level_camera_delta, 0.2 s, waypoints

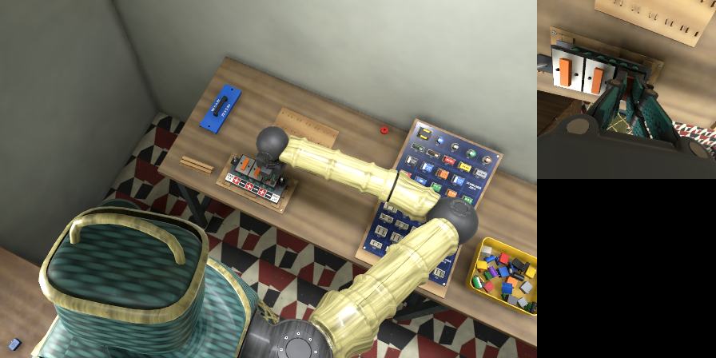R 23 1364 522, 1 100 0, 90 -1 -43, 11. Base. Camera 2269, 1 94 35, 100 -1 0

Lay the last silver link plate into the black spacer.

R500502500500500500510 B500500500
